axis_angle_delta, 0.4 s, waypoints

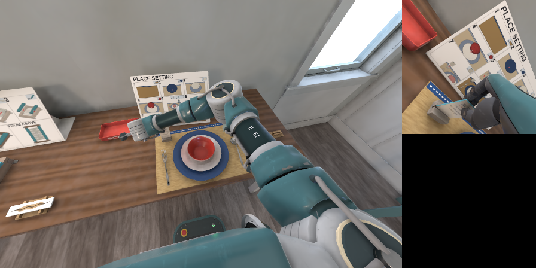R 587 92 104, 12 -32 -94, 99 2 12, 0, tips 16 38 124, 24 51 126, 6 52 124, -10 43 56, -22 41 51. Base. Camera 125 -16 670, 56 -12 -82, -21 -98 0

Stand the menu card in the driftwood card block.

position: 0.0 0.0 -0.9; thumb: 0.2 1.0 -0.3; index: -0.1 -0.7 -0.3; middle: 0.0 -0.4 -0.2; ring: 0.0 0.0 0.0; little: 0.1 -0.1 0.1
base: 0.0 0.0 0.0
